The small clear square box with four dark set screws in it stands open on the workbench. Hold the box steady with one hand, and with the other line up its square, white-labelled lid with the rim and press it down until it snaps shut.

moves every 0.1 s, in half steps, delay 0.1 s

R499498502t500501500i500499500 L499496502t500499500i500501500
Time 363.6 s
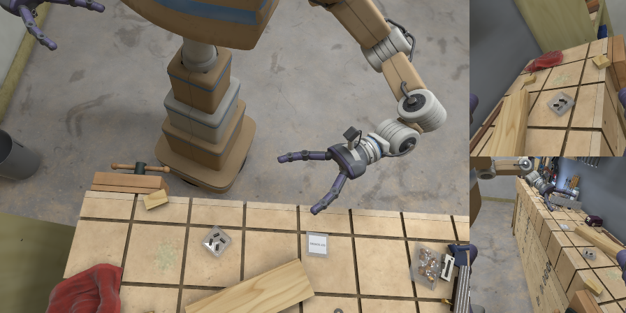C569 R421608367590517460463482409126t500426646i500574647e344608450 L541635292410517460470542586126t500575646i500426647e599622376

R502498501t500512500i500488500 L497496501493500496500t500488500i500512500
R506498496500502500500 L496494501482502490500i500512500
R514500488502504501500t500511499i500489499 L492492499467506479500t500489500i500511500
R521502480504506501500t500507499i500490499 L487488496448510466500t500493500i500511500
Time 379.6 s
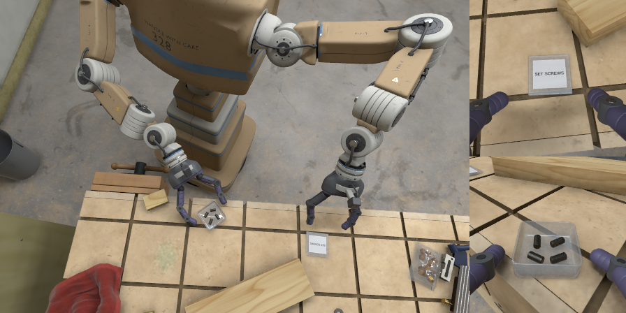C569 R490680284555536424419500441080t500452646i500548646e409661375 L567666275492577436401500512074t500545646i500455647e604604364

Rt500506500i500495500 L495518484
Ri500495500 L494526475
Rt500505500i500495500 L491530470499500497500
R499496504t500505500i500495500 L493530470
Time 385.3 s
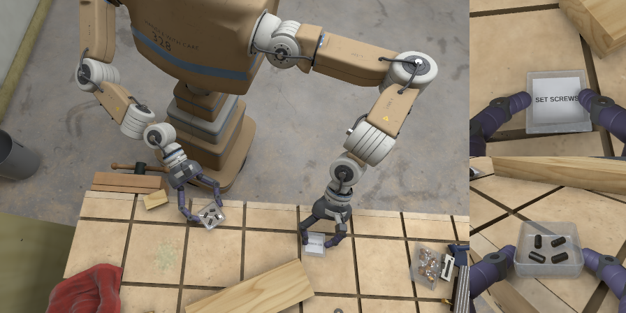C569 R490680284555536424419500441055t500465646i500536646e409661375 L565680263493576436401501512043t500536645i500477646e603618351

L489450507500504500500t500481496i500526490
L474436515500510500500i500527489
L451450522500520500500t500479495i500528488
L430470527500530500500i500529487
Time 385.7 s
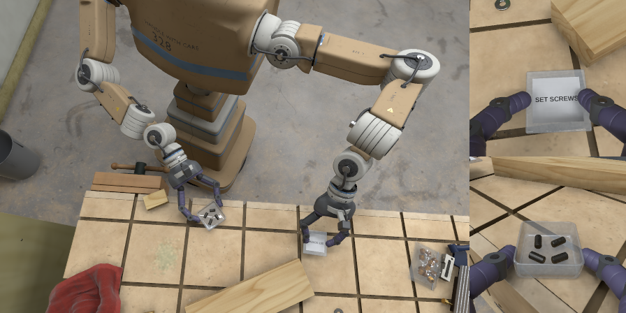C569 R490680284555536424419500441055t500465646i500536646e409661375 L562671264491577436401501516043t500536646i500477646e602615351

L420486531499534502500t500478494i500530486
L416492531499534502500t500477494i500531486
L416496531500536500500t500476494i500533485
L415496533500536500500t500475493i500534484
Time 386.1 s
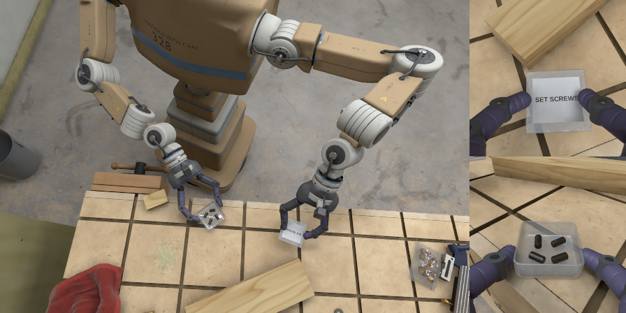C569 R490680284555536424419500441055t500465646i500536646e409661375 L546667270476576440408501538043t500536646i500477646e601611350

L416496531501536503500
L416496531501536503500
L418496532499534502500
L419496530499534502500
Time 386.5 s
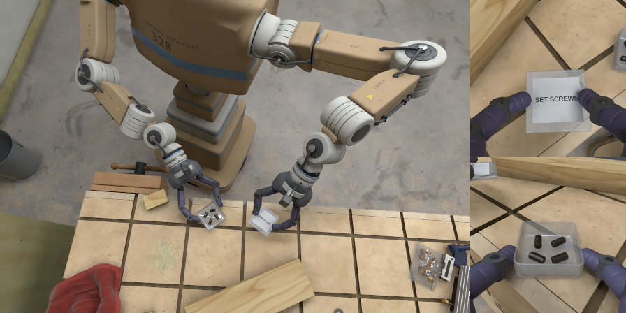C569 R490680284555536424419500441055t500465646i500536646e409661375 L527667277461577449421501561043t500536646i500477646e596605347

L431496526499530502500
L443496521499524502500
L459496516499518502500
L471496512501512503500
